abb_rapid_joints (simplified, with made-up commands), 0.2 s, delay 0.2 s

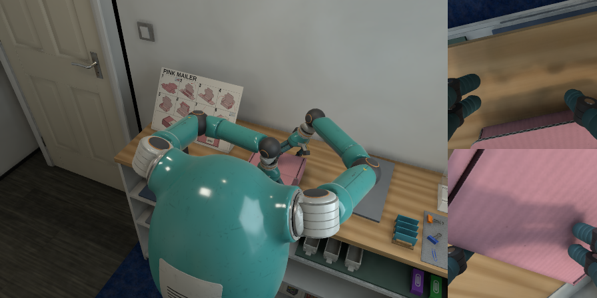R joints 73 34 -58 75 86 -77 -85, 527 -30 890, -2 37 -93, -69 67 28, 91, tips 0 -54 145, 12 55 146, -12 53 147. L joints 77 25 -72 115 66 -98 -2, 324 -22 887, 14 1 -99, 25 97 5, 81, tips 0 50 145, 12 -48 146, -12 -48 146. Torso joints 486. Base. Camera -584 -287 1890, 68 33 -65, 43 -90 -1
T_ROB_R: MoveAbsJ [73.1,34.2,-57.6,74.6,86.1,-76.9,-84.5], v10, fine, tool0;
T_ROB_R: g_MoveTo 90.5;
T_ROB_R: Set_thumb [0.0,-53.6,145.2];
T_ROB_R: Set_index [11.5,55.1,145.9];
T_ROB_R: Set_middle [-11.5,52.9,146.8];
T_ROB_L: MoveAbsJ [77.2,24.7,-71.6,115.2,66.1,-97.9,-2.3], v10, fine, tool0;
T_ROB_L: g_MoveTo 80.7;
T_ROB_L: Set_thumb [0.0,49.6,145.1];
T_ROB_L: Set_index [11.5,-47.8,146.5];
T_ROB_L: Set_middle [-11.5,-48.5,146.5];
Set_torso [486.0];
Set_base [0.0,0.0,0.0];

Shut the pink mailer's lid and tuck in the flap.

T_ROB_R: MoveAbsJ [73.0,34.1,-57.7,74.5,85.9,-76.8,-84.6], v10, fine, tool0;
T_ROB_R: g_MoveTo 88.5;
T_ROB_R: Set_thumb [0.0,-53.5,145.2];
T_ROB_R: Set_index [11.5,50.1,146.9];
T_ROB_R: Set_middle [-11.5,53.5,146.7];
T_ROB_L: MoveAbsJ [78.4,23.6,-71.4,113.8,69.0,-97.4,-7.1], v30, fine, tool0;
T_ROB_L: g_MoveTo 80.9;
T_ROB_L: Set_thumb [0.0,49.6,145.0];
T_ROB_L: Set_index [11.5,-48.0,147.2];
T_ROB_L: Set_middle [-11.5,-48.7,146.5];
